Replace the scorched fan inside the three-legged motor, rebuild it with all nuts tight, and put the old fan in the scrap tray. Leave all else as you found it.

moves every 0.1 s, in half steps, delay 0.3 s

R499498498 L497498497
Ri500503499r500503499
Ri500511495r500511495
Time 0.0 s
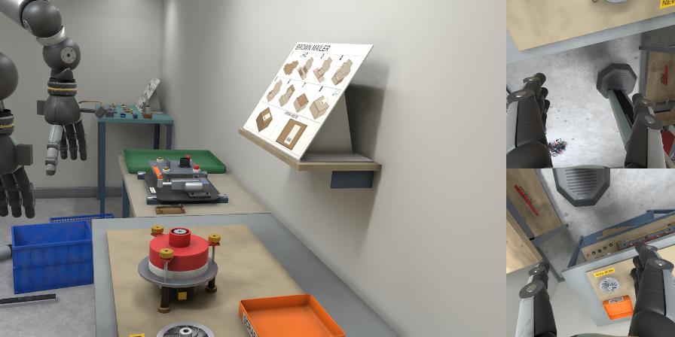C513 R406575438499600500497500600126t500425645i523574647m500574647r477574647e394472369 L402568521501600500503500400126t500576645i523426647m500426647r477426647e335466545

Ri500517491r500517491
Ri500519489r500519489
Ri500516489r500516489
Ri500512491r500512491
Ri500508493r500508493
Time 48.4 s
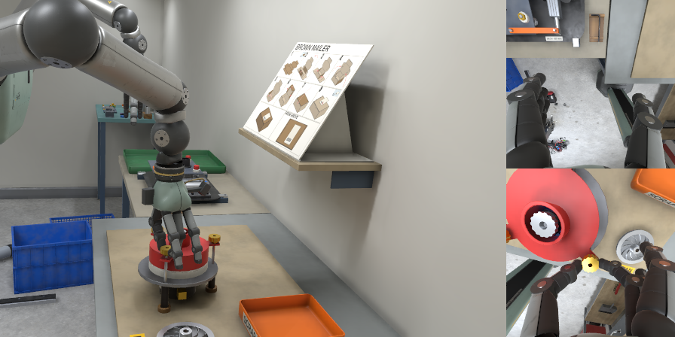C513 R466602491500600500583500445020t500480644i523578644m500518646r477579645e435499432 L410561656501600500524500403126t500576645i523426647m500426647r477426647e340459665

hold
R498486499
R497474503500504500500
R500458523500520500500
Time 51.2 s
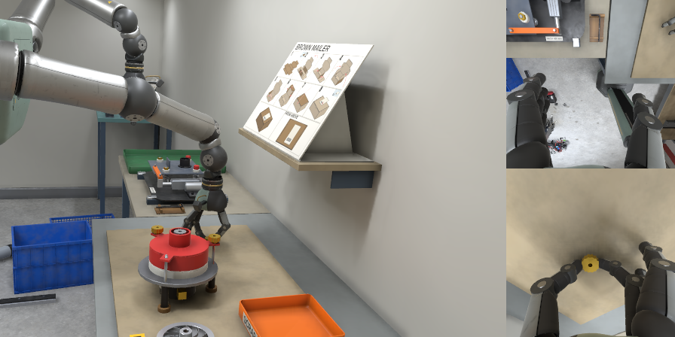C513 R481635588500600500405500531020t500480644i523578645m500518646r477579645e437533535 L410561657501600500524500403126t500576645i523426647m500426647r477426647e340459665

hold
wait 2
R496498493
R496496491
hold
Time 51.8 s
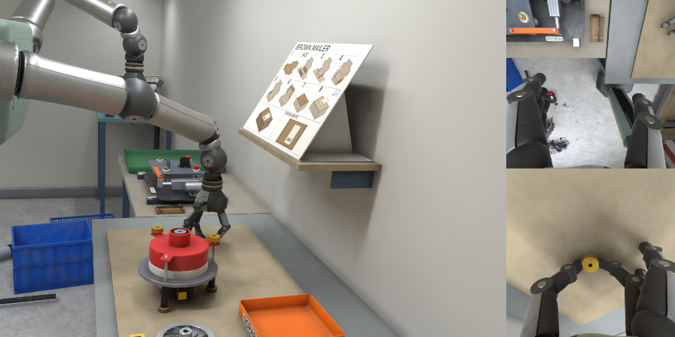C513 R482635588500600500405500531020t500480644i523578645m500518646r477579645e437533535 L410561657501600500524500403126t500576645i523426647m500426647r477426647e340459665

R495498495
hold
hold
R497498497
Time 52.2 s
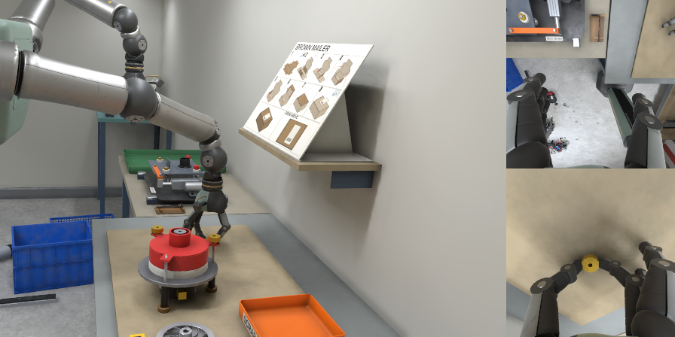C513 R482635587500600500405500531020t500480644i523578645m500518646r477579645e438532533 L410561657501600500524500403126t500576645i523426647m500426647r477426647e340459665

R497502495
R495504495
R497496497
hold
R495498495
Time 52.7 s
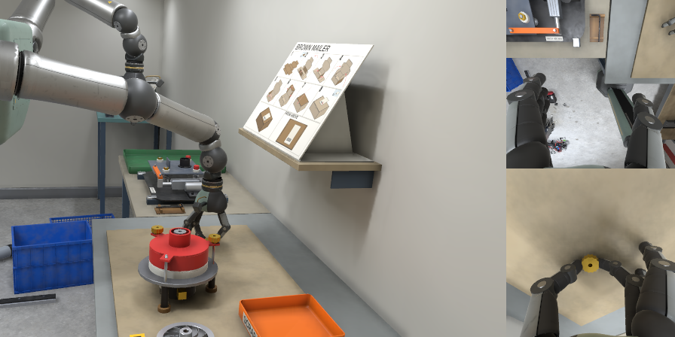C513 R482635587500600500405500531020t500480644i523578645m500518646r477579645e438533534 L410561657501600500524500403126t500576645i523426647m500426647r477426647e340459665

hold
hold
hold
Rt500513495m500482493
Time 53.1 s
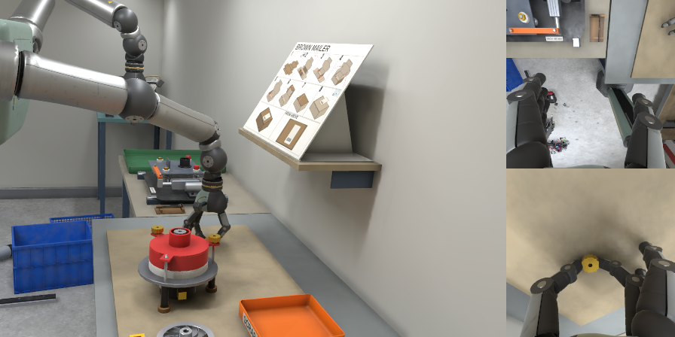C513 R482635587500600500405500531020t500480644i523578645m500518646r477579645e438532533 L410561657501600500524500403126t500576645i523426647m500426647r477426647e340459665

R497496495500502500500t500505499m500493498
Rt500499500m500500501
R497494497m500500499
R495494496m500500499
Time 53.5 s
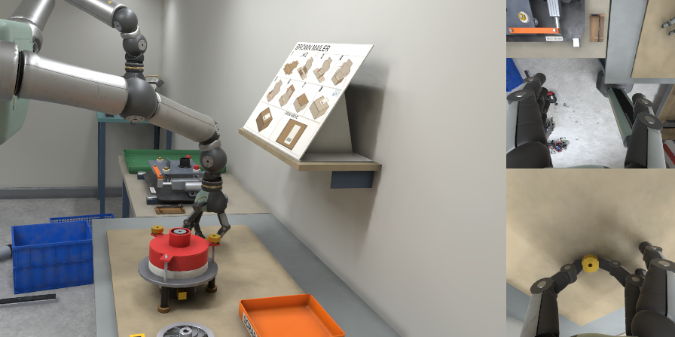C513 R481635587500600500405500531020t500480644i523578645m500518646r477579645e438532534 L410561657501600500524500403126t500576645i523426647m500426647r477426647e340459665

R495490496t500499500m500500499
R497472495t500497500i500503499m500503500r500503499
R498452491502504501500t500494500i500509496m500506500r500509495
R499442466502532501500t500495500i500516491r500512493
